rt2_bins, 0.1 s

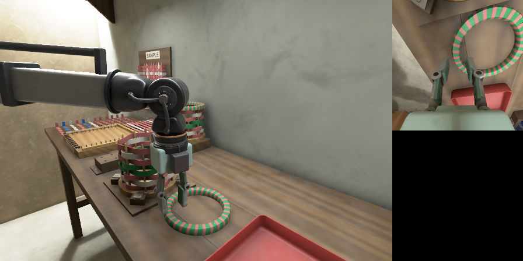R 582 -579 55, 0 -1 -100, 98 -19 0, 34. Base. Camera 364 -893 327, 65 71 -28, 74 -67 0

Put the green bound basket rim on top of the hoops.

0 128 128 127 128 128 129 165 128 128 128
